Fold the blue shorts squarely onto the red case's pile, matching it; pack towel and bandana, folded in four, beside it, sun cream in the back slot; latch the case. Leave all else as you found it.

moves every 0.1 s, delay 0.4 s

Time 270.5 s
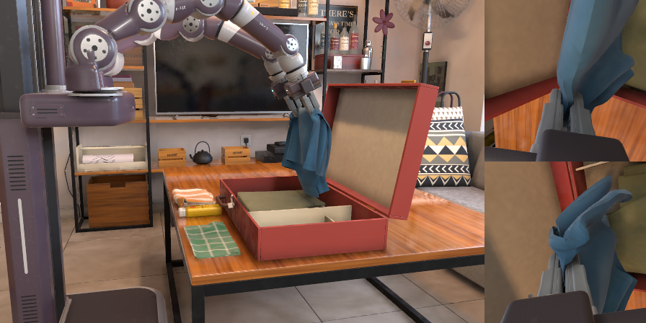C510 R557518564546588508413547484007e472438535 L549518607546588509413547484010e456446600

hold
hold
hold
hold
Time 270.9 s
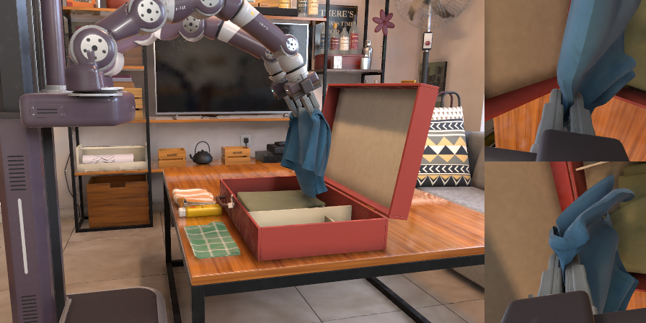C510 R557518564546588508413547484007e472438535 L549518607546588509413547484010e456446600

hold
hold
hold
hold
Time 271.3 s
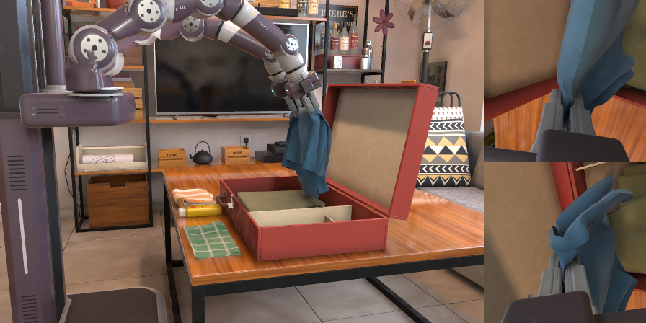C510 R557518564546588508413547484007e472438535 L549518607546588509413547484010e456446600

hold
hold
R498505499500500499500 L498505499500500499500
R497511499 L497511499
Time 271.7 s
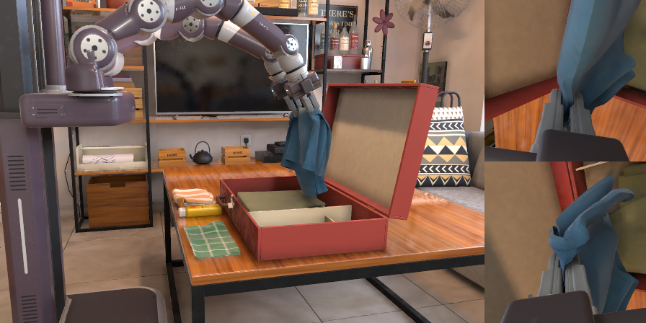C510 R557518564546588508413547484007e472438535 L549518607546588509413547484010e456446600

R497513500500500499500 L497514499500500499500
R497513500 L497514500500500499500
R497514499501500498500 L496514500
R497514499 L496514499500500499500
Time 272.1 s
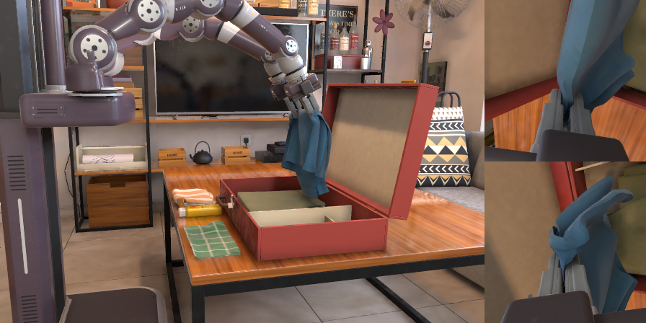C510 R556520564546588508413547484007e472439535 L549520607546588508413547484010e456446600

R497513499 L497513499
R497513499 L497513499501500499500
R497512499 L497513500
R497512499500500499500 L497512499500500499500
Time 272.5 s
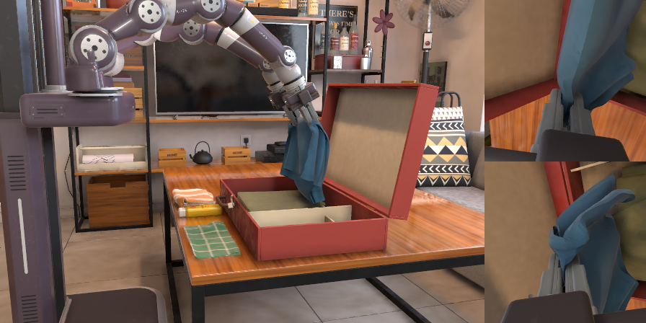C510 R556527564548587509414549485007e472441535 L548527607547588508414548484010e456449600

R497512500 L497512499
R497512500 L497512499
R497512499500500499500 L497513500
R497512499 L497513500500500499500
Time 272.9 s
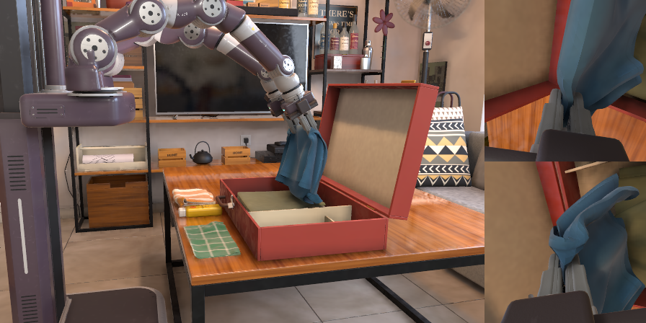C510 R555533563548587509414549485007e473444536 L547533607548587509414549484010e457452600

R497513499 L497512499
R497512499500500499500 L497511499
R498506499 L498507499
R499500500
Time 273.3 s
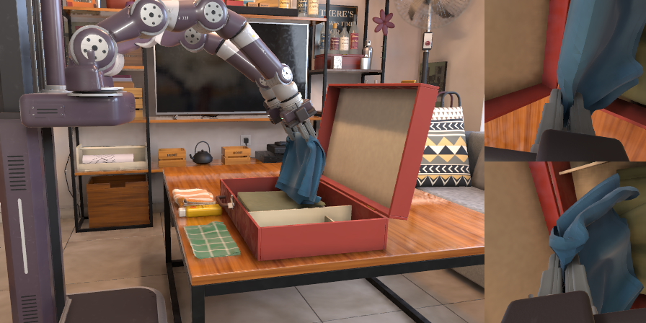C510 R554539563549587509414549484007e474448536 L546540606548587509414549484010e457455600

hold
hold
R499499500
hold
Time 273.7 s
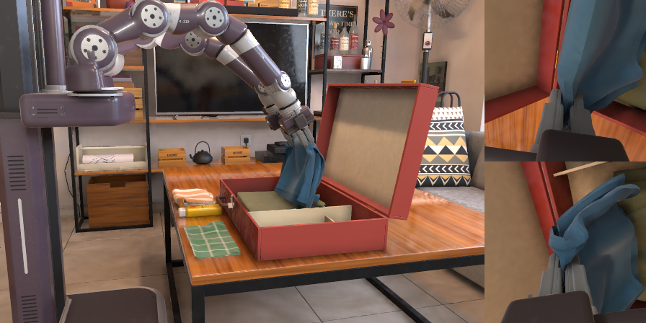C510 R554544563549587508415550484007e474451537 L546544606549587509415550484010e458458600

hold
hold
hold
hold
R502489501 L502489501500500499500
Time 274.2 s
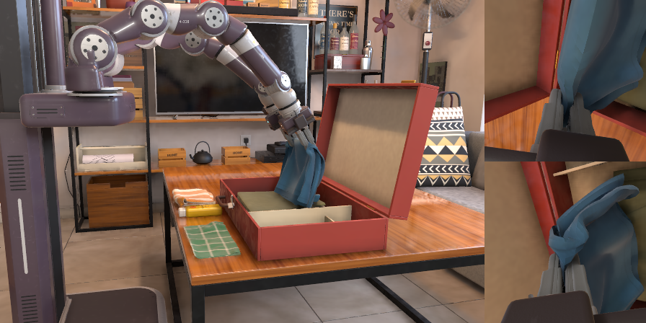C510 R553544563549587508415550484007e475451537 L546544606549587509415550484010e458458600

R506480502501500499500 L506480502
R507476501 L507477502501500499500
R507477501500500499500 L507478502
R508477502 L508477502500500499500
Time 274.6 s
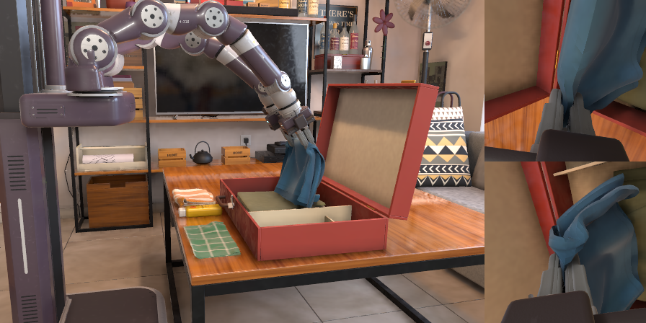C510 R553544563549587508415550484007e475451537 L546544606549587509415550484010e458458600

R508478502500500499500 L507478502
R507481502500500498500 L507481502500500499500
R507484502501500498500 L507484502501500498500
R507486502501500498500 L507487502
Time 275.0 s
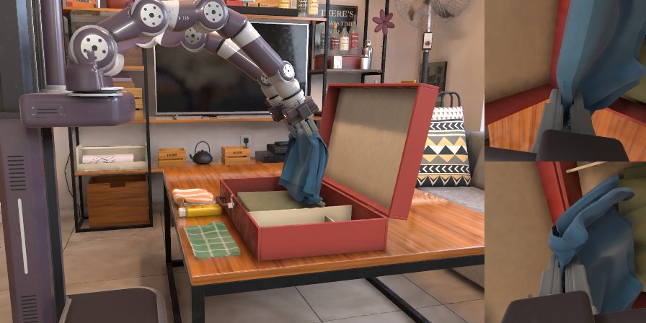C510 R557535564550586509415551485007e474447536 L549535607550586509415551484010e458455600

R507487501500500498500 L507486501500500498500
R507486501500500498500 L507486501500500498500
R506487502 L506487502500500498500
R504491501 L503491501
